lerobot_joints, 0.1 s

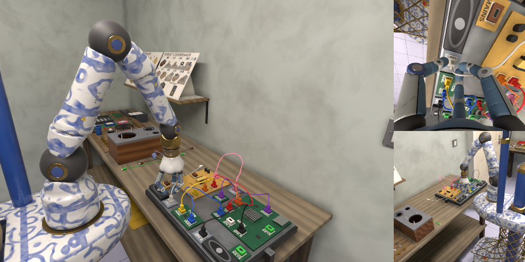R joints 27 19 28 134 -19 28 29, 391 -4 97, 3 1 -100, 97 -22 3, 16, tips 0 -32 147, 7 4 146, -7 4 146. Torso joints 564. Base. Camera 17 -637 588, 57 75 -33, 80 -60 2
{"j1.pos": 26.7, "j2.pos": 19.4, "j3.pos": 28.2, "j4.pos": 134.0, "j5.pos": -18.6, "j6.pos": 28.0, "j7.pos": 29.2, "grip.pos": 11, "thumb_x.pos": 0.0, "thumb_y.pos": -32.2, "thumb_z.pos": 147.1, "index_x.pos": 7.4, "index_y.pos": 3.7, "index_z.pos": 146.3, "middle_x.pos": -6.5, "middle_y.pos": 3.6, "middle_z.pos": 146.0, "t1.pos": 563.9, "forward.pos": 0.0, "left.pos": 0.0, "turn_left.pos": 0.0}

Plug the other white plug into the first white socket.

{"j1.pos": 31.8, "j2.pos": 18.1, "j3.pos": 32.6, "j4.pos": 135.7, "j5.pos": -13.0, "j6.pos": 23.2, "j7.pos": 24.2, "grip.pos": 10, "thumb_x.pos": 0.0, "thumb_y.pos": -32.4, "thumb_z.pos": 147.1, "index_x.pos": 5.3, "index_y.pos": 3.4, "index_z.pos": 146.0, "middle_x.pos": -5.0, "middle_y.pos": 3.3, "middle_z.pos": 145.5, "t1.pos": 563.9, "forward.pos": 0.0, "left.pos": 0.0, "turn_left.pos": 0.0}
